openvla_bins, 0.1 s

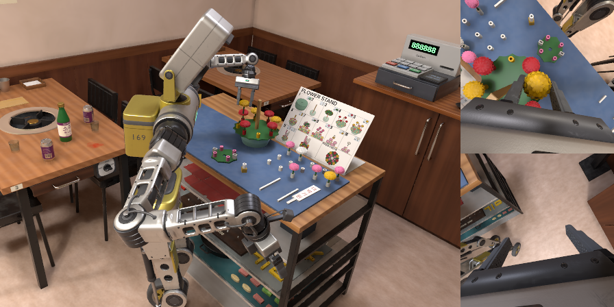R 106 278 1086, 31 70 64, 46 48 -75, 110. L 67 -238 1942, -15 98 10, -98 -16 14, 48. Base. Camera 1000, 7 -86 -51

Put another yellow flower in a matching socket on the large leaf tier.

128 128 128 128 128 128 255 124 136 136 128 128 128 89 128 128 128
